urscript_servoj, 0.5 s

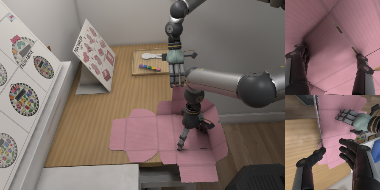R joints 96 39 -104 91 -59 20 56, 577 -122 180, -1 43 -90, 0 90 43, 36, tips 0 -27 145, 23 26 146, 0 26 146, -23 26 147. L joints 83 15 -108 81 -68 -4 20, 531 63 17, 0 -1 -100, 72 69 -1, 126, tips 0 76 145, 23 -74 146, 0 -74 146, -23 -74 147. Torso joints 770. Base. Camera 700 901 890, 2 -80 -60, -100 1 -6
servoj([1.6822, 0.6873, -1.8173, 1.5866, -1.0321, 0.3575, 0.9795]) # right
rq_move(183) # right
set_thumb([0.000, -0.027, 0.145]) # right
set_index([0.023, 0.026, 0.146]) # right
set_middle([0.000, 0.026, 0.146]) # right
set_ring([-0.023, 0.026, 0.147]) # right
servoj([1.4402, 0.2658, -1.8907, 1.4147, -1.1935, -0.0671, 0.3497]) # left
rq_move(0) # left
set_thumb([0.000, 0.076, 0.145]) # left
set_index([0.023, -0.074, 0.146]) # left
set_middle([0.000, -0.074, 0.146]) # left
set_ring([-0.023, -0.074, 0.147]) # left
set_torso([0.770])
set_base([0.000, 0.000, 0.0000])

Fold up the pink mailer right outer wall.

servoj([1.6726, 0.2676, -2.0442, 1.0732, -1.1862, 0.4179, 0.8532]) # right
rq_move(181) # right
set_index([0.023, 0.025, 0.146]) # right
servoj([1.4192, 0.2529, -1.9067, 1.3880, -1.1764, -0.0824, 0.3462]) # left
rq_move(18) # left
set_thumb([0.000, 0.070, 0.147]) # left
set_index([0.023, -0.068, 0.149]) # left
set_middle([0.000, -0.067, 0.149]) # left
set_ring([-0.023, -0.068, 0.149]) # left
set_torso([0.769])
set_base([0.000, 0.000, -0.0006])
